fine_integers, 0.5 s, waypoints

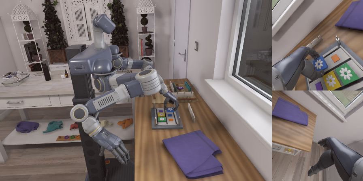R 140 -527 199, 0 0 -100, 96 -27 0, 96, tips 15 -12 123, 21 106 124, 4 106 125, -13 107 122, -28 104 102. L 475 52 85, -11 1 -99, -99 6 11, 47, tips 15 -16 124, 24 -78 125, 7 -78 125, -10 -43 55, -22 -42 51. Base. Camera 266 -1129 755, -2 92 -40, 100 0 -5
14018,-52748,19913,-24988,-19013,-32,9600,1496,-1205,12306,2111,10566,12424,395,10633,12532,-1254,10669,12162,-2814,10436,10223,47508,5206,8537,21027,-22359,-1267,4708,1524,-1561,12420,2401,-7779,12530,673,-7760,12506,-991,-4322,5543,-2196,-4224,5053,0,0,0

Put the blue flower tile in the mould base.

14003,-52694,19952,-24988,-19017,-34,9600,1492,-1200,12307,2112,10562,12425,393,10631,12533,-1256,10666,12164,-2816,10434,10224,47500,5113,6885,21027,-22369,-1192,3266,1596,-3123,12233,2349,-6953,12426,639,-6919,12317,-1004,-4348,5537,-2157,-4225,5043,1,-7,-3
